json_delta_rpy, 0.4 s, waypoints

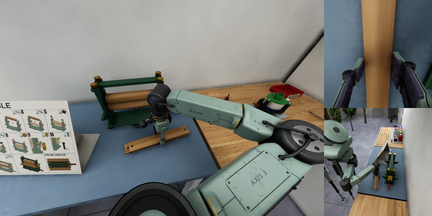R 548 -63 29, 0 0 -100, 99 17 0, 49. Base. Camera 237 -15 513, 72 -13 -68, -18 -98 0

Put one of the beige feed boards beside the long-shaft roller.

{"arm": {"position": {"x": 0.1, "y": 0.5, "z": 4.5}, "rotation": {"roll": 0.0, "pitch": 0.0, "yaw": -0.1}, "grip": 0.33}, "base": {"forward": 0.0, "left": -0.1, "turn_left": 0.0}}
